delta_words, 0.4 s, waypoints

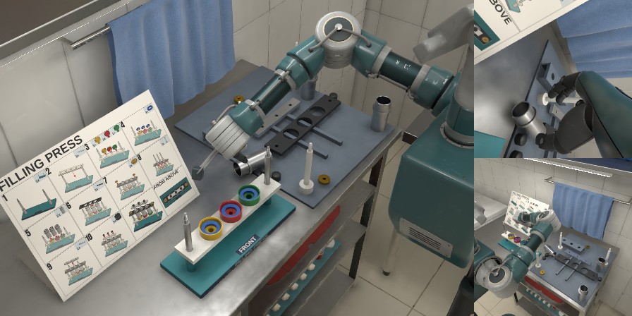R -19 918 1008, 43 83 35, -62 -1 79, 59, tips 15 10 125, 24 83 126, 6 84 125, -9 40 66, -21 39 59. Base. Camera 1036, -1 68 73, 100 1 0

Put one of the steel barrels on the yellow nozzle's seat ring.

R right 17 down 58 away 29 tipaway 3 cw 6 tipright 11 close 1t500500500i500500500m500499500r500500500l500500500 B500500500
